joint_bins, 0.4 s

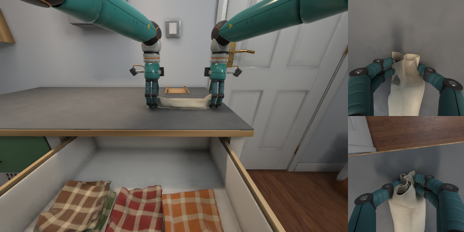R joints 105 35 -79 42 -87 83 33, 671 -157 194, 0 1 -100, -100 7 0, 23, tips 0 -18 142, 12 22 145, -12 22 145. L joints 110 18 -84 20 -83 82 22, 681 80 195, 2 1 -100, 100 -5 2, 45, tips 0 31 145, 12 -31 146, -12 -30 146. Torso joints 408. Base. Head 0 24. Camera 191 0 348, 91 0 -41, 0 -100 0

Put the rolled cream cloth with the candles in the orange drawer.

128 128 128 128 128 128 128 47 128 124 131 128 129 129 128 129 129 128 128 128 129 128 128 128 55 128 121 127 128 134 127 128 134 127 128 128 128 128 128 128
